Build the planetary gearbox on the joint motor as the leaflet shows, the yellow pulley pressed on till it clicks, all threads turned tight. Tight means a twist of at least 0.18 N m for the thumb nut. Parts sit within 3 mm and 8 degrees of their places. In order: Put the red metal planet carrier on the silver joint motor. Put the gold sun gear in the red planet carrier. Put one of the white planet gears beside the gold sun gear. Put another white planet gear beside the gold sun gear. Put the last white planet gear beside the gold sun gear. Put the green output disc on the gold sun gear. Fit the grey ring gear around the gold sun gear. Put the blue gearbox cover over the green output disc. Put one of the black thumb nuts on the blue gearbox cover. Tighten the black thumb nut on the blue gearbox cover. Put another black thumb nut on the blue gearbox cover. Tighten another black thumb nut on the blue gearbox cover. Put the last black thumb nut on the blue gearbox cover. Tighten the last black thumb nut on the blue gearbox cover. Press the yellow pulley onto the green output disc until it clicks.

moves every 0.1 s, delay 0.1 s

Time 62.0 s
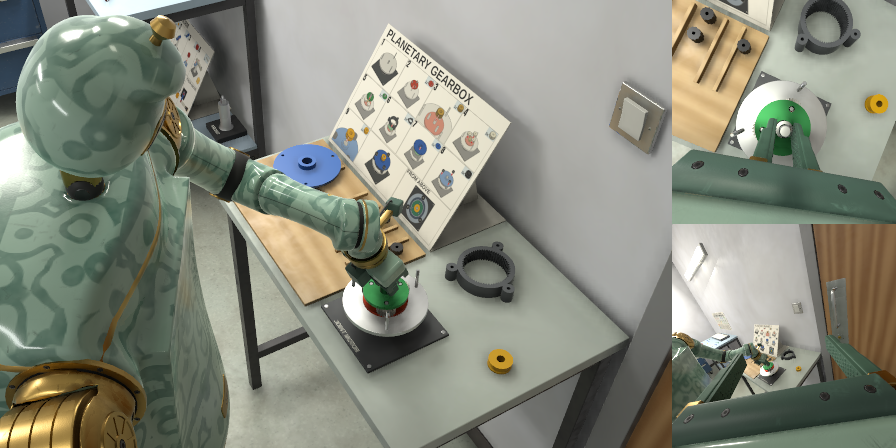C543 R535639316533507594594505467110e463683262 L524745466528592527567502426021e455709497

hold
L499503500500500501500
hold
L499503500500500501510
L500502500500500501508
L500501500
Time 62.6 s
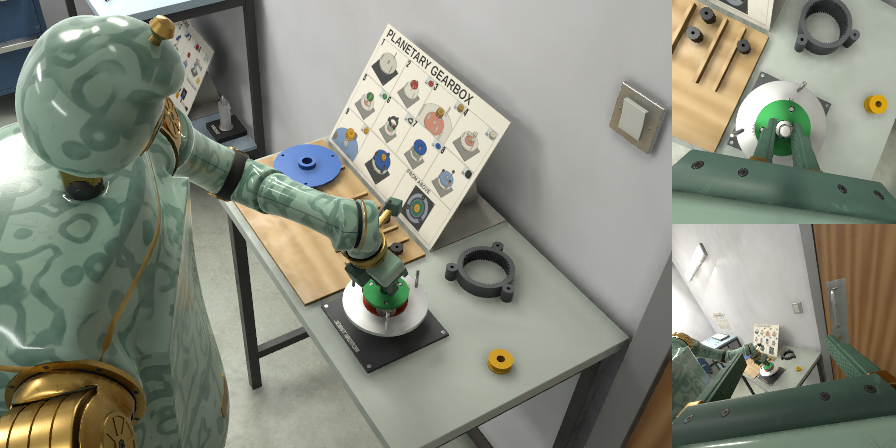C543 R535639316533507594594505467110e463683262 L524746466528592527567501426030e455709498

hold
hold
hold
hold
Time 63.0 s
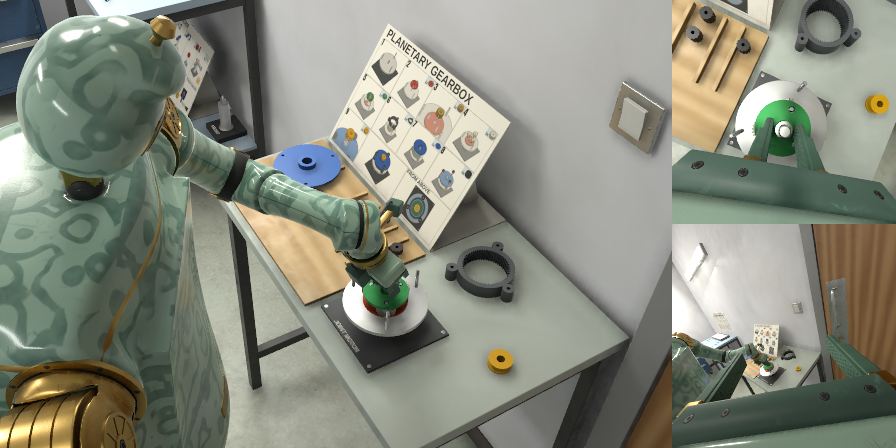C543 R535639316533507594594505467110e463683262 L524746466528592527567502426029e455709497

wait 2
L499484500
L502470502500501500500
L513473511500507501500
L524487520500514502500e506488510
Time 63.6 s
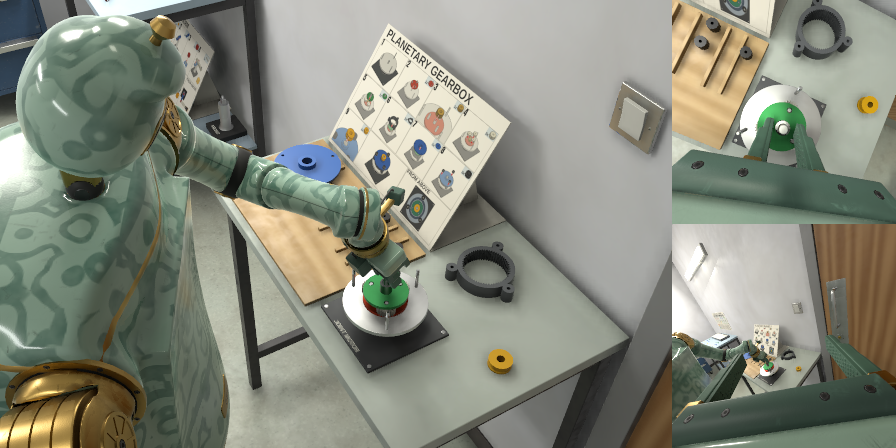C543 R535639316533507594594505467110e463683262 L525738466528592526565501424029e457708498

L532500527499518502500e502489511
L535508530498520502507e502490510
L536513531498520502500
L536515531499520501500
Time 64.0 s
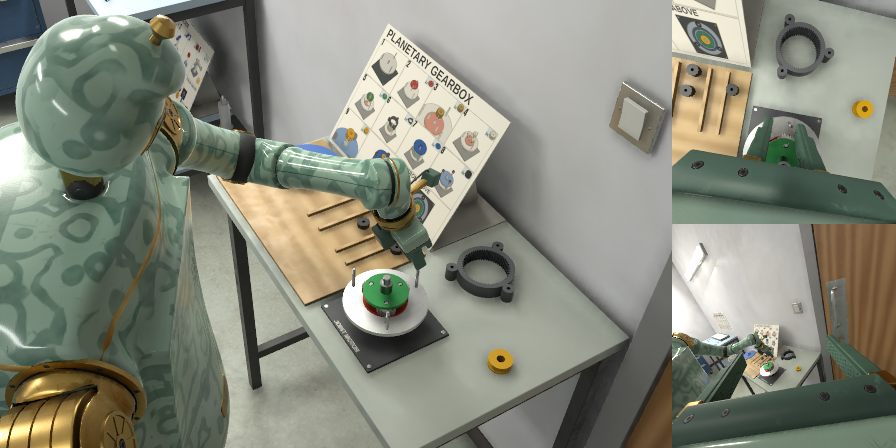C543 R535639316533507594594505467110e463683262 L538739478530594517544502410036e459703502

L535517530499521500500
L533520528499521500500
L527525523499519501500
L520528517499516501500
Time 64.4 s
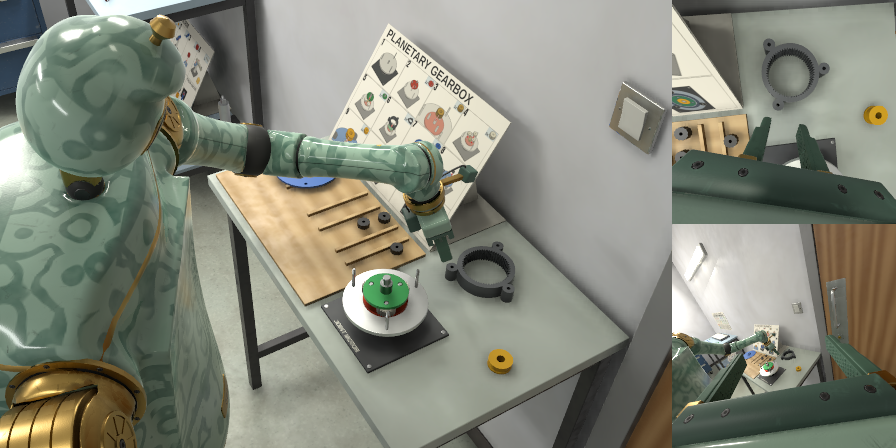C543 R535639316533507594594505467110e463683262 L553747490532595506516501401036e464700503

L510524509499510500500
L503519503
L499511500500501499500
hold
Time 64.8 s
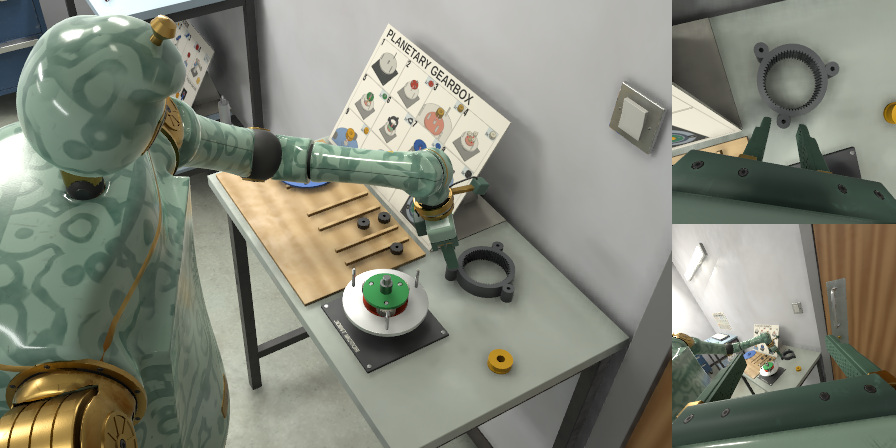C543 R535639316533507594594505467110e463683262 L557756493532595501504500400036e467701500

hold
hold
hold
L501509500
L503518501
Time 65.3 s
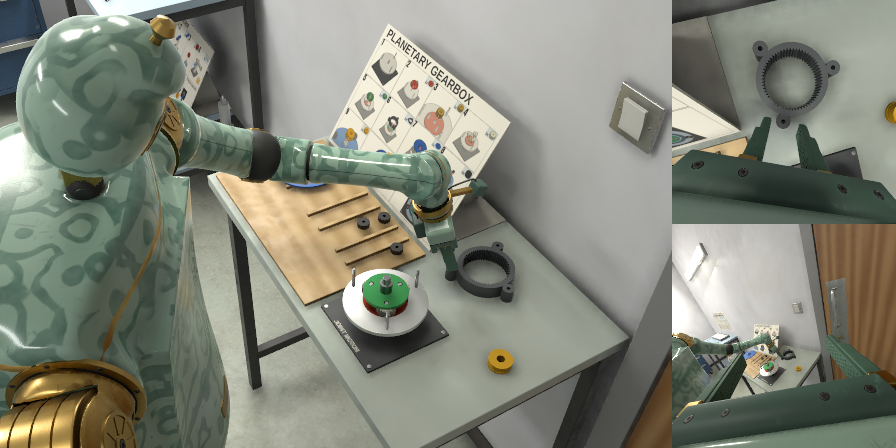C543 R535639316533507594594505467110e463683262 L557756493532595501504500400036e467701500

L503521500500500499500
L501518500
L499514500
L499509500
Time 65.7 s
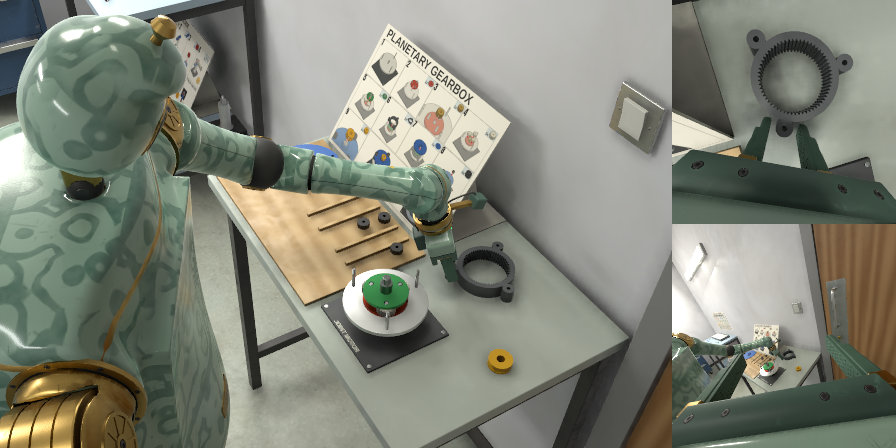C543 R535639316533507594594505467110e463683262 L558765493533594501504500400036e467703497

L499505500
hold
hold
L500499500500500500473
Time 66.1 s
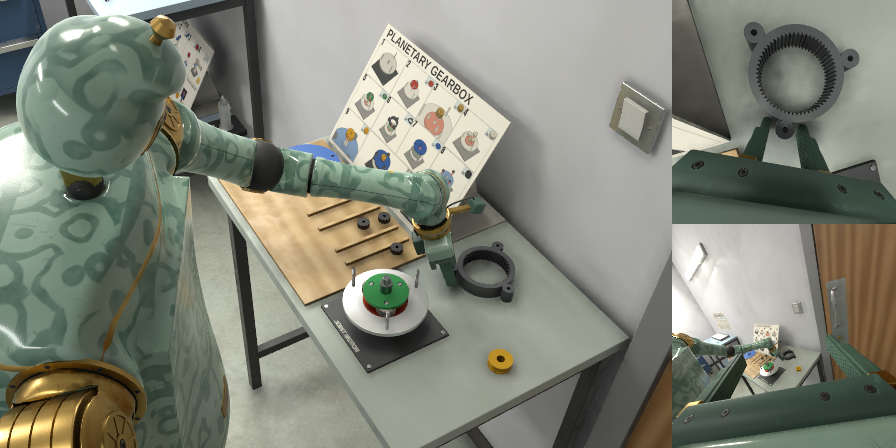C543 R535639316533507594594505467110e463683262 L557767493533594501504500400036e467704497

hold
hold
hold
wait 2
L499490500
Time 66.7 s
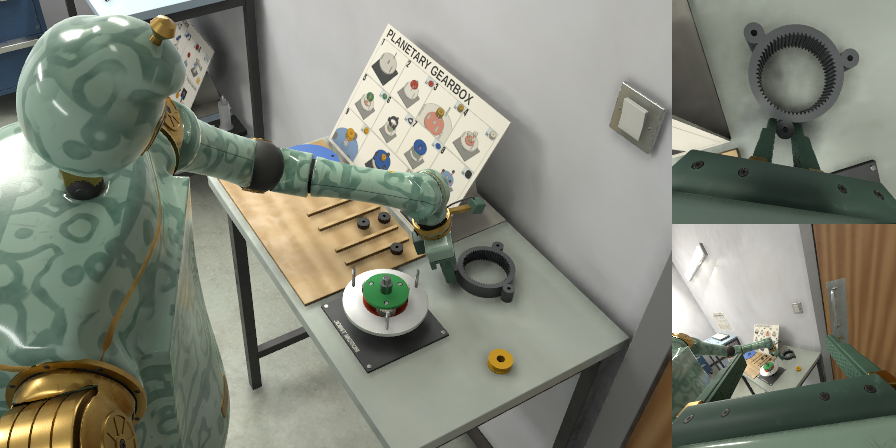C543 R535639316533507594594505467110e463683262 L558767493533594501504500400022e468704497

L499479500500501500500e498497505
L496464499500505500500
L491456496500509500500
L481454492500512500500
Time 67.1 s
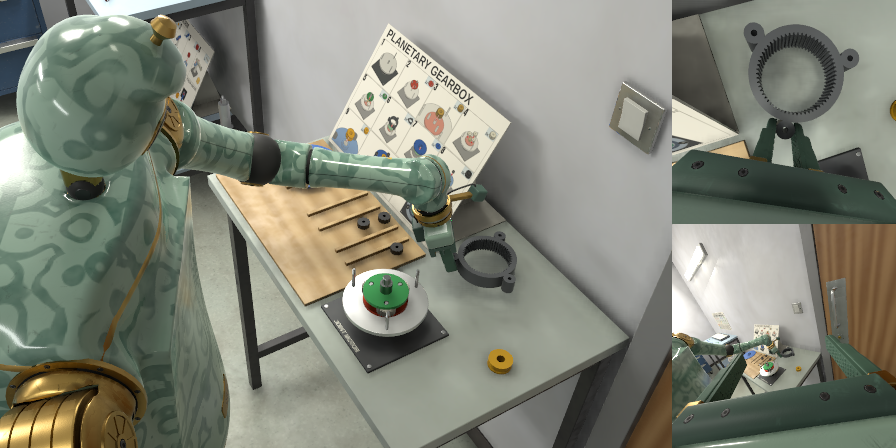C543 R536639316533507594594505467110e463683262 L556756493533594500499500400022e466702499

L471458489500513500500
L462465485500514500500
L456471483499514501500
L453478481499513501500e469483522
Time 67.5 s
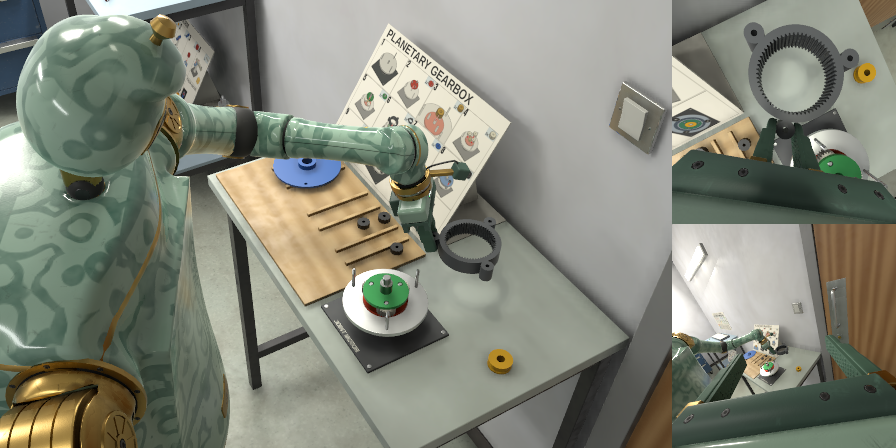C543 R535639316533507594594505467110e463683263 L544740488533594495480501402022e458695510

L451482480499513501500
L449487480500513501500
L450490480500513501500
L453498481499513501500
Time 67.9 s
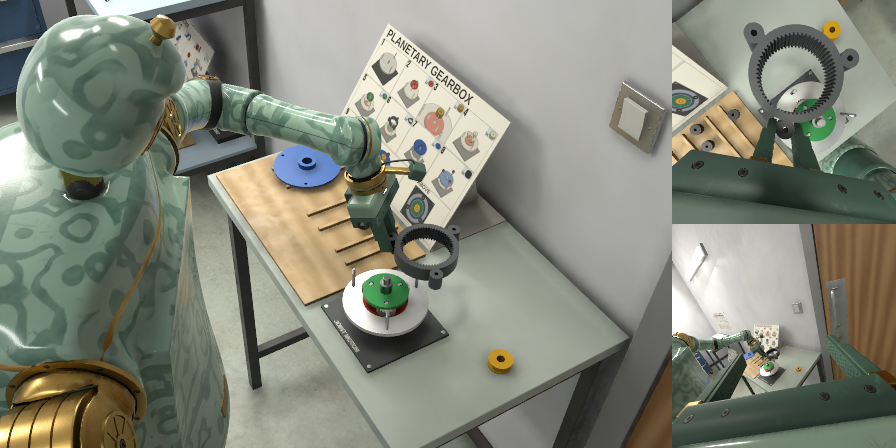C543 R535639316533507594594505467110e463683262 L524733480531594489463502407022e444687519

L459505483499511501500e476481510
L474512490499508501500
L489515496
L498511499
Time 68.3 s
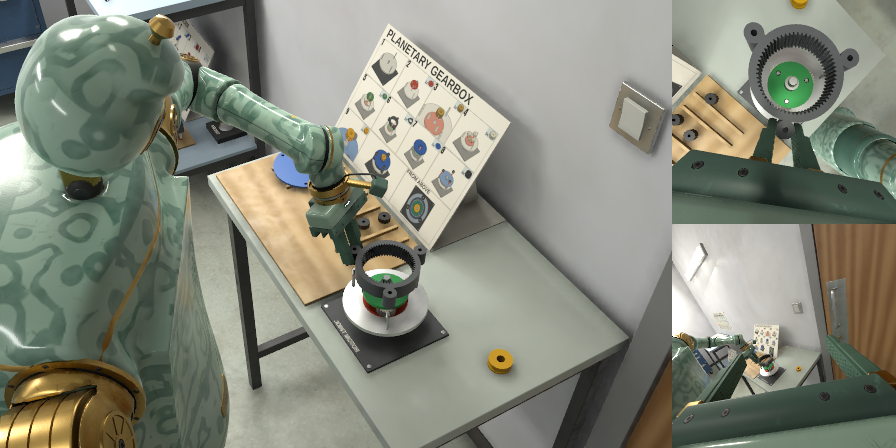C543 R535639316533507594594505467110e463683262 L510736474528595484450501413022e435679523

hold
L499499499500501499500
hold
hold
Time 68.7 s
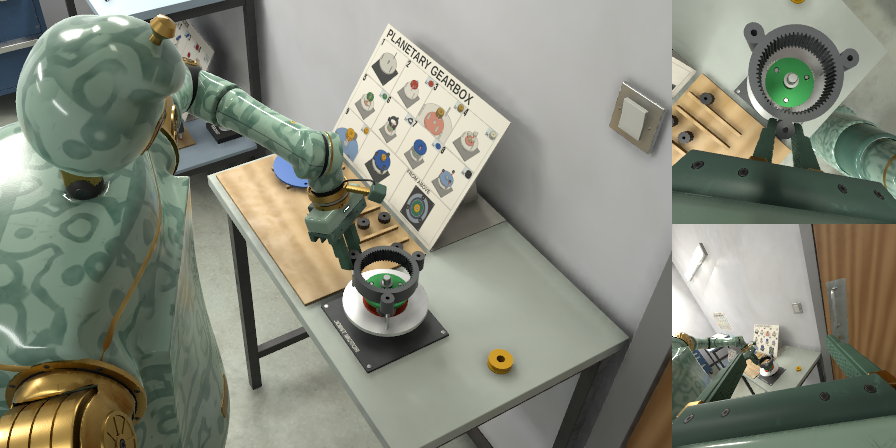C543 R535639316533507594594505467110e463683262 L510738474528595484449501414022e434680523

hold
hold
L501501500
L502502501
L502503501
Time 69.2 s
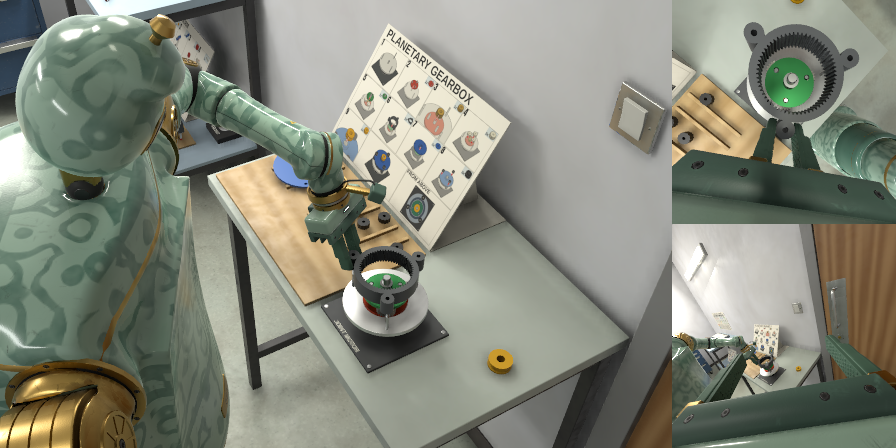C543 R535639316533507594594505467110e463683262 L510739474528595484449501414022e434680523

L501503500
L500503500
L500504500
L500505500
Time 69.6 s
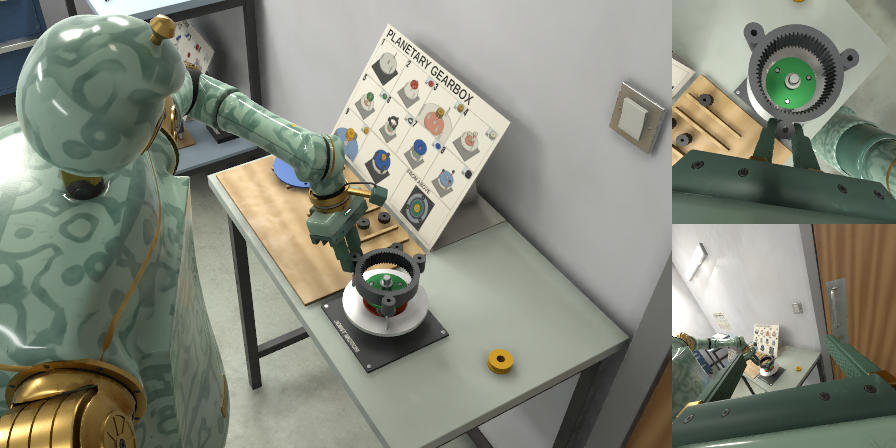C543 R535639316533507594594505467110e463683262 L510740474528595484449501414022e434682522

L500505500
L500504500
L500504500
L500504500
